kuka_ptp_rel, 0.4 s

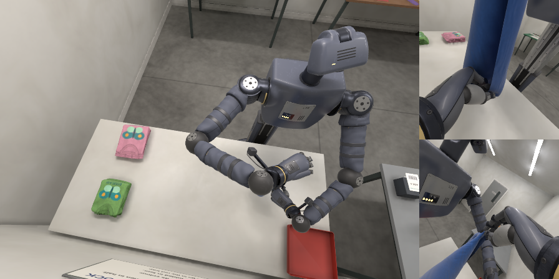R joints 81 36 -58 99 148 -77 -55, 381 -19 626, -32 47 -82, -46 68 57, 0, tips 15 45 122, 21 56 125, 4 55 124, -12 51 122, -28 53 109. L joints 55 15 -69 66 109 -103 -44, 388 39 278, -69 26 -67, 35 94 0, 0, tips 16 -41 125, 23 -52 126, 4 -50 125, -12 -47 122, -28 -49 109. Torso joints 900. Base. Camera 650 -305 1298, -41 -6 -91, -16 99 1

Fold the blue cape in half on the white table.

R: PTP_REL {A1 0.08, A2 0.29, A3 0.11, A4 0.88, A5 0.01, A6 0.48, A7 0.37}
L: PTP_REL {A1 -0.17, A2 0.46, A3 0.06, A4 1.16, A5 0.01, A6 0.29, A7 0.57}
SET_base({forward -75.8, left 0.0, turn_left 0.00})
